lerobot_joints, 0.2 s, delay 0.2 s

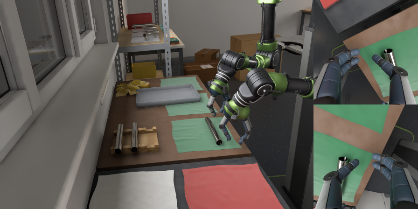R joints -42 -14 121 -13 -70 -161, 359 -2 837, 0 -1 -100, -92 -39 0, 30, tips 0 -24 146, 12 23 147, -12 23 147. L joints 12 -24 129 27 -75 137, 360 233 837, 0 0 -100, 87 -50 0, 29, tips 0 24 146, 12 -22 147, -12 -22 146. Torso joints 626. Base. Camera 669 1107 1370, -3 -92 -39, -100 6 -7
{"right_j1.pos": -42.0, "right_j2.pos": -13.5, "right_j3.pos": 120.9, "right_j4.pos": -12.9, "right_j5.pos": -69.7, "right_j6.pos": -161.0, "right_grip.pos": 24, "right_thumb_x.pos": 0.0, "right_thumb_y.pos": -24.1, "right_thumb_z.pos": 145.6, "right_index_x.pos": 11.5, "right_index_y.pos": 23.0, "right_index_z.pos": 146.8, "right_middle_x.pos": -11.5, "right_middle_y.pos": 23.0, "right_middle_z.pos": 146.8, "left_j1.pos": 12.3, "left_j2.pos": -23.9, "left_j3.pos": 128.7, "left_j4.pos": 26.7, "left_j5.pos": -74.7, "left_j6.pos": 137.4, "left_grip.pos": 23, "left_thumb_x.pos": 0.0, "left_thumb_y.pos": 24.0, "left_thumb_z.pos": 145.6, "left_index_x.pos": 11.5, "left_index_y.pos": -22.4, "left_index_z.pos": 146.6, "left_middle_x.pos": -11.5, "left_middle_y.pos": -22.5, "left_middle_z.pos": 146.4, "t1.pos": 625.8, "forward.pos": 0.0, "left.pos": 0.0, "turn_left.pos": 0.0}

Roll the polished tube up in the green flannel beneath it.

{"right_j1.pos": -42.4, "right_j2.pos": -13.4, "right_j3.pos": 119.9, "right_j4.pos": -14.6, "right_j5.pos": -69.2, "right_j6.pos": -158.3, "right_grip.pos": 15, "right_thumb_x.pos": 0.0, "right_thumb_y.pos": -19.5, "right_thumb_z.pos": 144.6, "right_index_x.pos": 11.5, "right_index_y.pos": 18.6, "right_index_z.pos": 146.2, "right_middle_x.pos": -11.5, "right_middle_y.pos": 19.0, "right_middle_z.pos": 146.2, "left_j1.pos": 11.1, "left_j2.pos": -24.7, "left_j3.pos": 128.2, "left_j4.pos": 23.7, "left_j5.pos": -70.5, "left_j6.pos": 142.5, "left_grip.pos": 15, "left_thumb_x.pos": 0.0, "left_thumb_y.pos": 19.4, "left_thumb_z.pos": 144.4, "left_index_x.pos": 11.5, "left_index_y.pos": -19.4, "left_index_z.pos": 146.1, "left_middle_x.pos": -11.5, "left_middle_y.pos": -20.0, "left_middle_z.pos": 145.9, "t1.pos": 625.8, "forward.pos": -0.1, "left.pos": -0.1, "turn_left.pos": 0.0}
